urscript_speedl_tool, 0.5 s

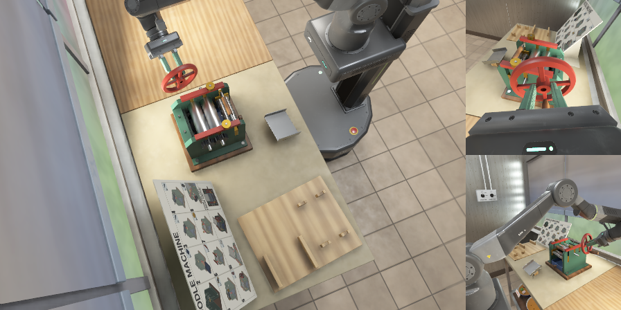R -215 923 594, 38 55 -74, -80 -20 -56, 30. Base. Camera 1144, -3 95 31, 100 3 0

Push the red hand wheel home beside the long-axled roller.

speedl(in_tool([-0.100, -0.135, 0.048, -0.22, 0.39, 0.48]), a=5)
rq_move(255)
set_base([0.000, 0.000, 0.000])
